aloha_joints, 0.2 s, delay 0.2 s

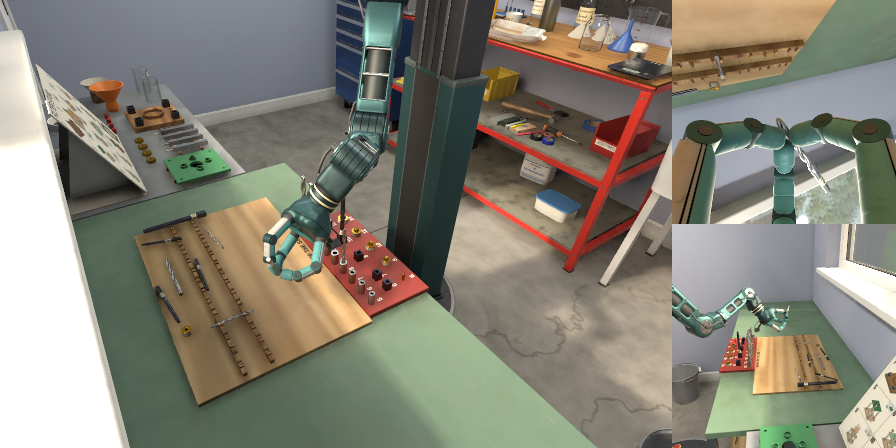R joints -54 28 83 -33 -93 -14, 518 420 126, 73 48 -48, -5 74 67, 4, tips 0 -8 136, 12 7 137, -7 4 137. Torso joints 631. Base. Camera 667 969 657, -35 -72 -60, -91 42 1
[-0.939, 0.489, 1.457, -0.580, -1.615, -0.236, 0.02, 0.000, -0.008, 0.136, 0.012, 0.007, 0.137, -0.007, 0.004, 0.137, 0.631, 0.000, 0.000, 0.000]

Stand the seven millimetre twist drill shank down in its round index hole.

[-1.106, 0.416, 1.511, -1.073, -1.470, -0.855, 0.00, 0.000, -0.005, 0.134, 0.006, 0.003, 0.133, -0.001, 0.001, 0.133, 0.631, 0.000, 0.000, 0.000]
